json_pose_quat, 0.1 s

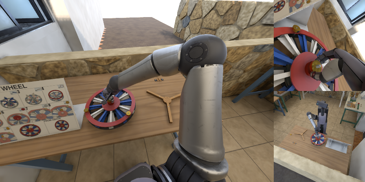R 509 -40 105, -2 0 -100, 92 40 -2, 26, tips 10 19 104, 20 58 105, 5 58 105, -8 35 48. Base. Head -26 46. Camera 124 -38 541, 63 -30 -72, -43 -90 0
{"arm": {"position": [0.509, -0.040, 0.105], "rotation": [0.007, -0.547, -0.837, 0.006], "gripper": 0.026, "thumb": [0.010, 0.019, 0.104], "index": [0.020, 0.058, 0.105], "middle": [0.005, 0.058, 0.105], "ring": [-0.008, 0.035, 0.048]}, "base": [0.000, 0.000, 0.000], "head": [-0.448, 0.798]}

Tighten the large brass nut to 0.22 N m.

{"arm": {"position": [0.510, -0.041, 0.107], "rotation": [0.005, -0.753, -0.658, 0.003], "gripper": 0.011, "thumb": [0.016, 0.046, 0.095], "index": [0.018, 0.044, 0.101], "middle": [0.004, 0.046, 0.100], "ring": [-0.008, 0.035, 0.047]}, "head": [-0.447, 0.798]}
